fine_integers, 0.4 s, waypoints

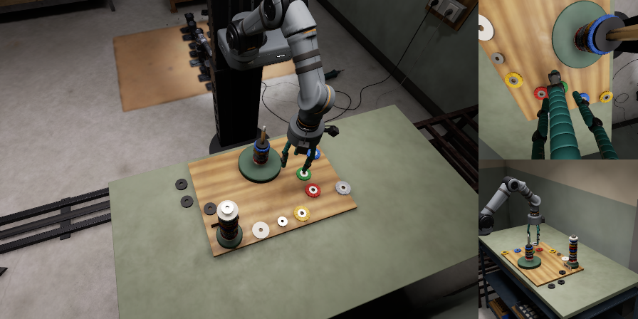R 592 -20 141, -1 0 -100, -89 -46 1, 66. Base. Camera 1012 -372 914, -53 19 -83, 33 94 0
59228,-1958,14058,26792,-16366,-162,6644,0,0,0

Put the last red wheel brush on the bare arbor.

66598,4240,5861,27199,-15846,47,6647,2,1,1
